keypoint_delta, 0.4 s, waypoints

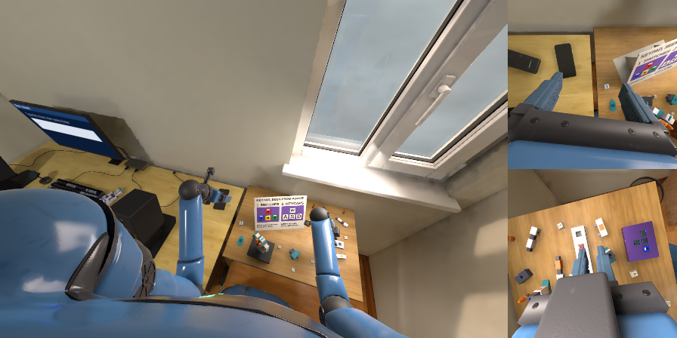R 385 845 269, 51 84 -17, -31 0 -95, 18. L -159 672 422, 25 85 46, 88 1 -48, 94. Base. Camera 1711, 0 76 65, 100 0 0

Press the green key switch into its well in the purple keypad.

R508546532502499505504499504 L500500500 B500500500
